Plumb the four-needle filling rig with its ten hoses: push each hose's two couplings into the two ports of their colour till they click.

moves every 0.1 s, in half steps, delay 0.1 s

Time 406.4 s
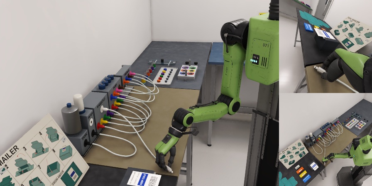C526 R518715504500600491413495450008t514533625i524557626m506555625r490541559e597676565

R476428498489530481500i498487495m500490495r500501498
R470440498488540475500
R466456500486548473500
R464466504486550475500
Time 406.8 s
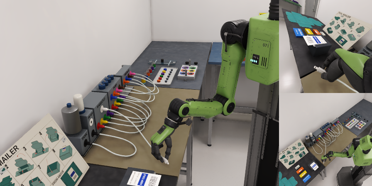C526 R514702503510598482405504469008t514533625i524557626m506555625r490542556e589675562

R464474506486550477500
R464476506488552477500
R461478507487552479500
R459478509487554481500
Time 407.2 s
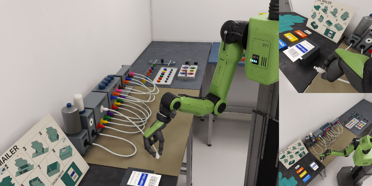C526 R507696503518593467402520505008t514533625i524557626m506555626r490542556e578673560

R459478511489554483500
R461476513489554483500
R461476515491554485500
R461474519491556485500
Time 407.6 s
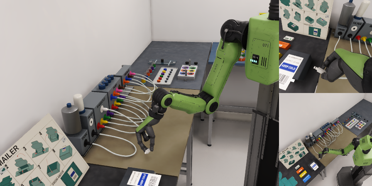C526 R498691505514587452415535539008t514533625i524557626m506555626r490542556e569669558

R460474521491556487500
R460472521491556489500
R462472523493556489500
R464470526493556489500
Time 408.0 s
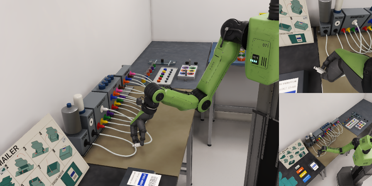C526 R489685509500582443440546566008t514533625i524557626m506555626r490542556e560665557

R466470528495556492500
R468470528494554494500
R474474524494546496500
R483480519496534498500
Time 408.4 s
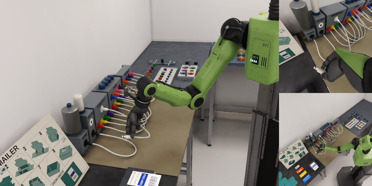C526 R481679514482580443474552581008t514533625i524557626m506555626r490542556e552660556

R491490509498518498500
hold
R500500500
hold
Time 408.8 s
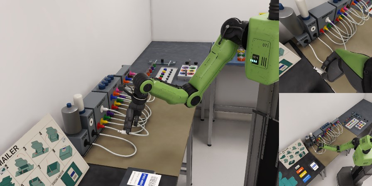C526 R478676516474579445488554583008t514533625i524557626m506555626r490542556e550658556

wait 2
B503500495
B510500483
R500500500 B520499464
R496502502 B529499448
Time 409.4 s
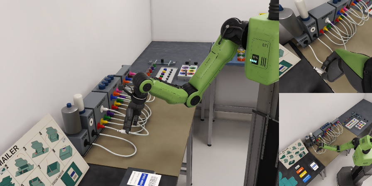C526 R477676519473579445489554583008t514533625i524557626m506555626r490542556e549658557

B535498438
B538498435
B536498437
B530498448
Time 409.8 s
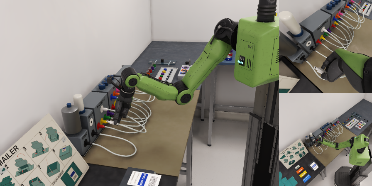C526 R463676540464579451504554584008t514533625i524557626m506555626r490542556e540658566

B521499462
R504498500 B511499482
hold
R504496498
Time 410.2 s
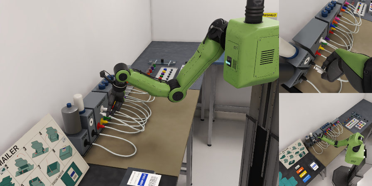C526 R455676556459579455514554583008t514533625i524557626m506555626r490542556e535658572

hold
R500500500
hold
hold
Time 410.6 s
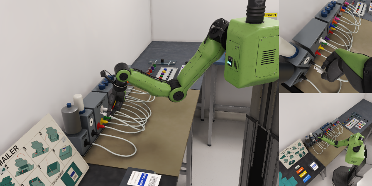C526 R455676555459579455513554583008t514533625i524557626m506555626r490542556e535658571

hold
R484518505501502488500
R463540510502504476500
R453552513502506468500
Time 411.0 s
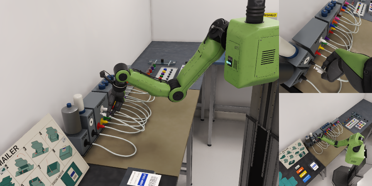C526 R454677555461581456516553583008t514533625i524557626m506555626r490542556e534657571

R455550515502506468500
R461534517501504478500
R467518516501502488500
R473506514
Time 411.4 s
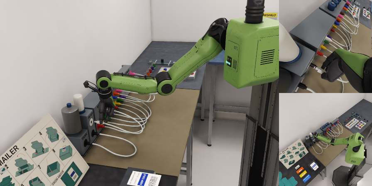C526 R445688558477588457529548583008t514533625i524557626m506555626r490542556e521645567

R479500511500500500500
R490500505
R496500502
hold
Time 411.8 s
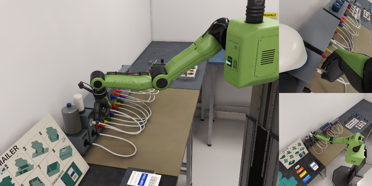C526 R441688560479588457530548583008t514533625i524557626m506555626r490542556e517639567

hold
hold
R490496501500502500500
R482494503
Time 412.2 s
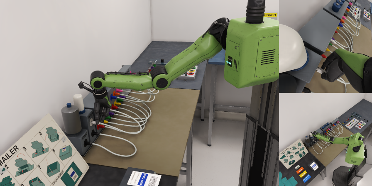C526 R441688560479588457530548583008t514533625i524557626m506555626r490542556e517639567

R484494503500502502500
hold
hold
hold
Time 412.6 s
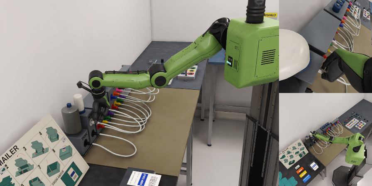C526 R439688560479588457531548582008t513533625i524557626m506555625r490542556e515637567

R482494503500500504500
R472492502498500506500t506536483i496481492m499484491r500501501
R466488504497500508500t510550469i494473486m498476485
R462488505497500508500t512551466i493471484m500475483
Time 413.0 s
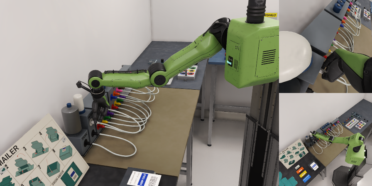C526 R438688560478587457531548582007t511534624i525557626m504555625r490542556e514635567

R464488504m502474483
R470488502499500508500t513550466i493469484r500500499
R472488502m499472482
R472488502
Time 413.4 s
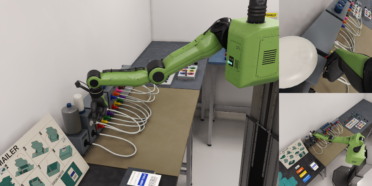C526 R437688561478587456531549581006t510537623i524558626m505557626r490543556e512632566

hold
hold
R486494501500500504500t512546471i493471485m499474484r500500501
R500500502502500500500t508527487i497485493m500488492r500498504
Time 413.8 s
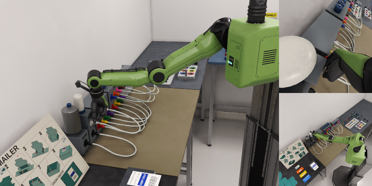C526 R437688561477587456531549581006t510537623i525559627m505557626r490543556e513632566

R502500502502498498500t505500499i499503498m501504498r500498508
R502500502t504490501i499509499m501510500r500500507
R500498502500500500500t504489501i499509499m501511500r500499506
R502496504t503490501i499507500
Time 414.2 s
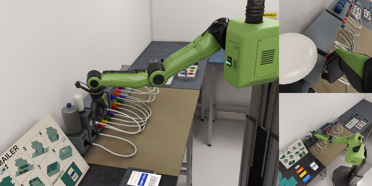C526 R437688560479588457531548582018t514531624i524564625m506564625r490542564e514634566

R505482508502500502500t500497500i499502500m500502500
R513466517504500502500
R521456519505498508500t499501500i500499500
R529456516507496517500
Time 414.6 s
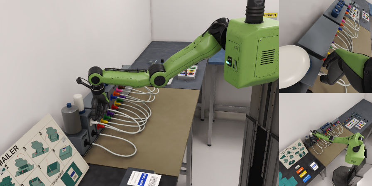C526 R439683563477588458531547583028t515525624i523568625m506568625r490540566e515636568

R538458509506494522500t500501500
R542456503504494528500
R547452493504494534500
R551446487501494538500
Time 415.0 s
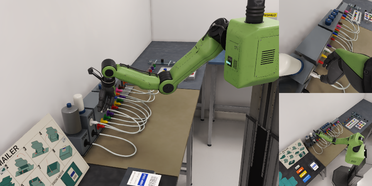C526 R446673565462584461519548586027t515526624i523568625m506568625r490540566e525649574

R559438482499492540500
R569432481497492542500
R578432477495490540500
R578438477494490536500
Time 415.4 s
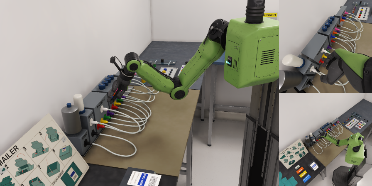C526 R459660562441569458499552586026t515526624i523568625m506568625r490540566e538660580

R563452482494492528500
R541468489497494518500
R519484493
hold
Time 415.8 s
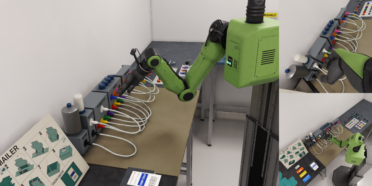C526 R471650559433557452485553584026t515526624i523567625m506568625r490540566e548665584

hold
hold
R502500498
hold
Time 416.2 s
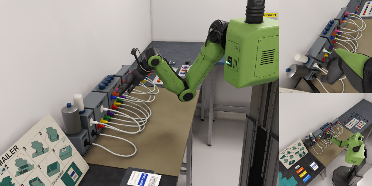C526 R471650559433557452485553584026t515526624i523568625m506568625r490540566e549665584

hold
hold
hold
hold
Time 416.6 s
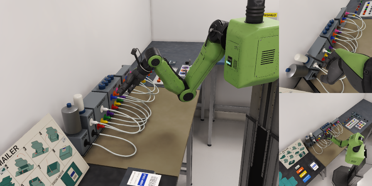C526 R471650559433557452485553584026t515526624i523568625m506568625r490540566e549665584

hold
hold
hold
hold
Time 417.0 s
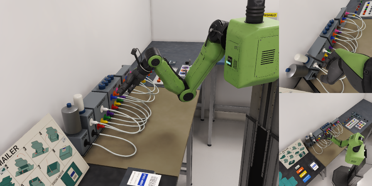C526 R471650559433557452485553584026t515526624i523568625m506568625r490540566e549665584

done
